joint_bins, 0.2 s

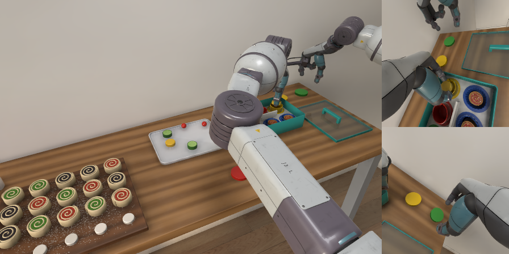R joints 135 59 -88 80 -101 66 -157, 901 -461 107, 0 0 -100, 100 0 0, 41, tips 22 15 153, 21 101 155, 9 54 92. L joints 137 1 -94 59 97 -67 9, 856 -242 73, -13 15 -98, -63 75 20, 18, tips 22 -31 153, 23 -85 155, 9 -54 85. Torso joints 290. Camera 103 528 676, 73 -36 -58, -47 -88 -5

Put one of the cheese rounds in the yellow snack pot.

128 128 128 128 128 128 128 89 128 128 128 128 128 128 128 128 128 128 128 128 128 128 128 128 41 128 130 128 128 126 128 128 128 126 128
